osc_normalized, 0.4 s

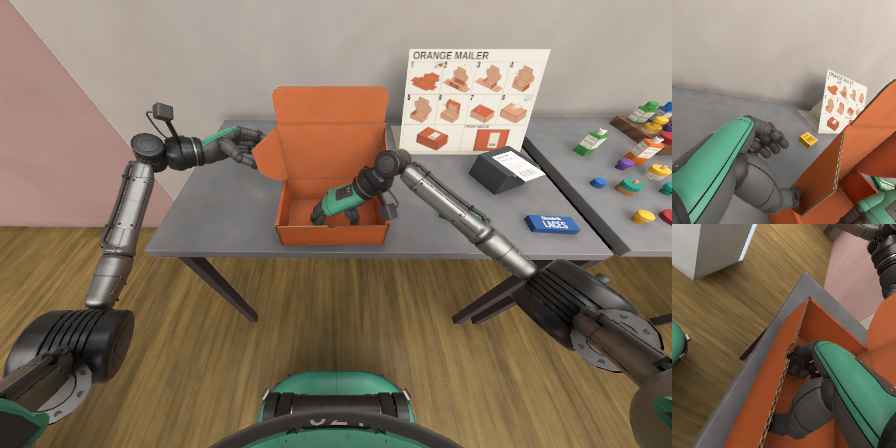R 486 -2 797, 1 0 -100, 0 100 0, 59, tips 15 13 124, 21 85 126, 4 87 125, -13 89 122, -27 91 109. L 611 168 929, -7 -89 -45, -99 12 -9, 53, tips 13 -15 124, 21 -83 126, 4 -83 125, -13 -83 122, -27 -85 109. Base. Head 0 43. Camera 149 1 1254, 61 0 -79, 0 -100 0

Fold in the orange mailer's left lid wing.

[0.000, 0.000, 0.000, 0.000, 0.000, 0.000, -0.36, -0.001, -0.009, -0.004, 0.000, 0.000, 0.000, 0.000, 0.007, -0.001, 0.000, 0.000, 0.000, 0.000, 0.000, 0.000, -0.013, -0.336, 0.046, -0.003, 0.056, 0.015, 0.04, -0.004, -0.040, -0.002, 0.000, 0.026, 0.000, 0.000, 0.028, 0.000, 0.000, 0.030, 0.000, 0.001, 0.044, 0.000, 0.000, 0.000, 0.000, 0.000, 0.000]
